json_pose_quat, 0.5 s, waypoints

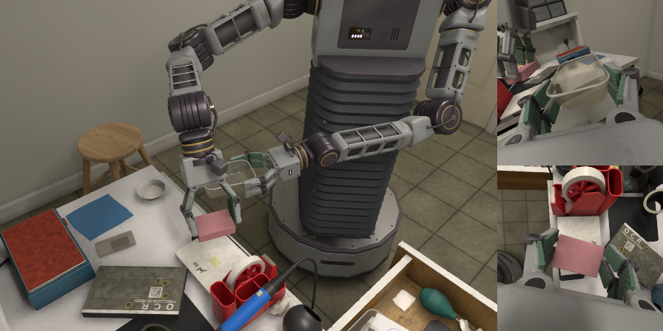R 726 -406 115, 41 21 -89, 44 -90 -1, 79. L 532 -366 71, 41 -90 -11, -91 -41 0, 84. Camera 1258 -292 707, -77 -6 -64, -8 100 0
{"right": {"position": [0.726, -0.406, 0.115], "rotation": [0.059, -0.947, -0.217, -0.229], "gripper": 0.079}, "left": {"position": [0.532, -0.366, 0.071], "rotation": [0.363, 0.626, -0.402, 0.561], "gripper": 0.084}}

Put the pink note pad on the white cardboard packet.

{"right": {"position": [0.749, -0.407, 0.067], "rotation": [0.056, -0.948, -0.213, -0.231], "gripper": 0.076}, "left": {"rotation": [0.361, 0.627, -0.404, 0.560], "gripper": 0.080}}
